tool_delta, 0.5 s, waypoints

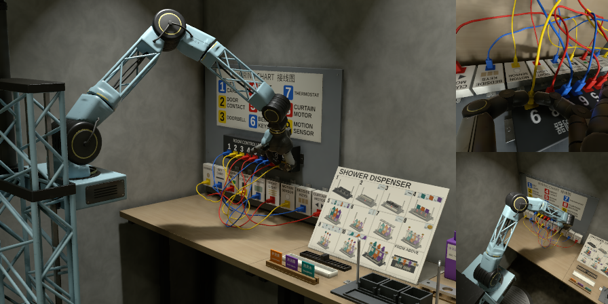R 196 471 2215, 10 85 52, -66 -34 67, 7, tips 0 -17 156, 30 127 155, 0 13 159, -30 125 157. Base. Camera 700, 0 18 98, 100 0 0

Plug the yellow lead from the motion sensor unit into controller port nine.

R498501501502501503493t500504498i500500500m500494497r500501499 B500500500
